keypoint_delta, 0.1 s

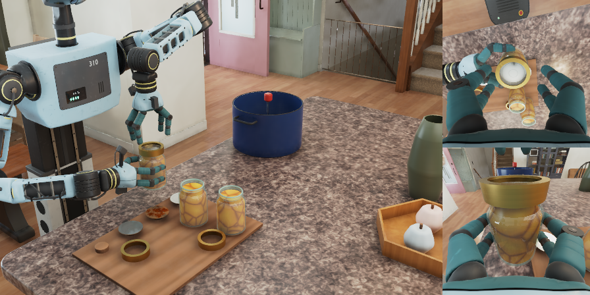R -224 696 1345, 68 17 71, 72 0 -69, 71, tips 18 -44 131, 19 42 132, -19 43 132, -19 -44 131. L -220 588 1362, 1 100 0, 78 -1 63, 77, tips 19 47 131, 19 -47 131, -19 -47 131, -19 47 131. Base. Camera 808, -1 42 91, 100 2 0

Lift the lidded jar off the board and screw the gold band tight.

R501499511504499494486498518t500524497i500462491m500462491r500539492 L500500500503500503496500497t500500500i500500500 B500500500
